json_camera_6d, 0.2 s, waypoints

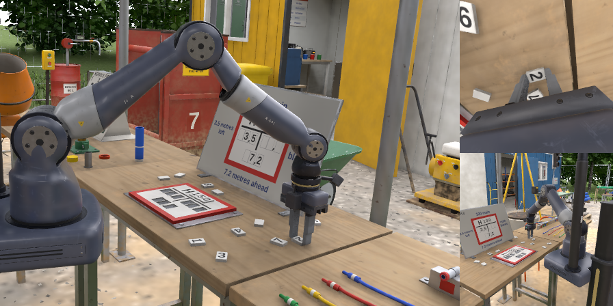R 168 198 1186, -6 97 24, 60 23 -77, 35. Base. Camera 486, 6 -97 -24
{"arm": {"position": [0.168, 0.198, 1.186], "rotation": [0.800, -0.102, 0.592, 0.598, 0.230, -0.768], "gripper": 0.035}, "base": [0.000, 0.000, 0.000]}

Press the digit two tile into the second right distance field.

{"arm": {"position": [0.167, 0.177, 1.182], "rotation": [0.794, -0.103, 0.599, 0.605, 0.229, -0.763], "gripper": 0.001}, "base": [0.000, 0.000, 0.000]}
